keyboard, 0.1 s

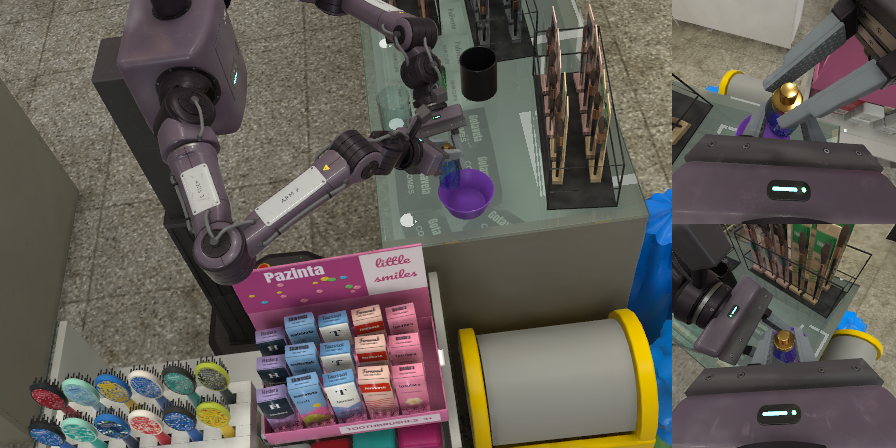R 14 1261 1077, 59 63 50, 64 0 -77, 28. L 13 1314 1072, 18 64 -75, -97 -1 -25, 44. Camera 2503, -14 80 58, 99 17 0

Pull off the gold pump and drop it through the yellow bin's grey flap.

R> r2 x28 L> x10
